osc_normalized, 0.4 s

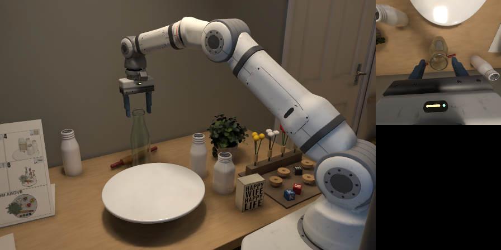R 731 176 248, 0 0 -100, 3 100 0, 67. Base. Camera -210 559 591, 79 -49 -37, -53 -85 0

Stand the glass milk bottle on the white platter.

[-0.004, -0.004, -0.011, 0.000, 0.000, 0.000, 0.35, 0.000, 0.000, 0.000]
